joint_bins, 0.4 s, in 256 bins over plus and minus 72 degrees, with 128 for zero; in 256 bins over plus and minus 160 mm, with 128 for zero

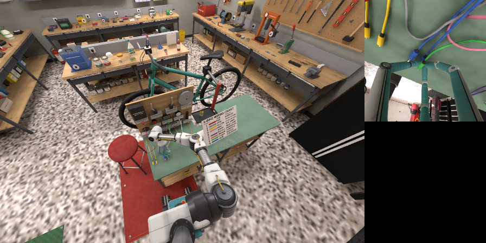R joints 67 9 -91 69 89 -99 142, 473 -19 29, -44 -15 -89, 18 -98 8, 6, tips 0 -20 199, 4 2 200, -4 1 200. Torso joints 485. Base. Camera 13 -26 1165, 57 -17 -80, -30 -95 -1

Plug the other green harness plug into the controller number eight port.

128 128 128 127 128 128 127 0 128 127 128 130 129 129 126 129 129 128 128 128 128
